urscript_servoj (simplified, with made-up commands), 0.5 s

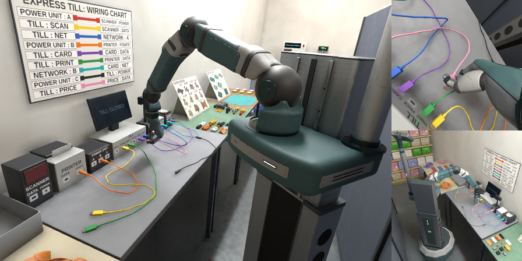R joints 73 62 79 39 147, 241 -578 874, 46 -38 -80, -61 52 -60, 0, tips 49 52 114, 21 52 122, 5 37 70. Torso joints 752. Base. Camera 529 449 1343, -44 -83 -36, -89 45 5
servoj([1.2771, 1.0852, 1.3752, 0.6839, 2.5632])
rq_move(255)
set_thumb([0.049, 0.052, 0.114])
set_index([0.021, 0.052, 0.122])
set_middle([0.005, 0.037, 0.070])
set_torso([0.752])
set_base([0.000, 0.000, 0.0000])

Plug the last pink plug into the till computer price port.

servoj([1.2411, 1.2865, 0.9784, 0.8814, 2.8968])
set_thumb([0.044, 0.053, 0.114])
set_index([0.021, 0.050, 0.122])
set_base([0.000, 0.000, -0.0001])
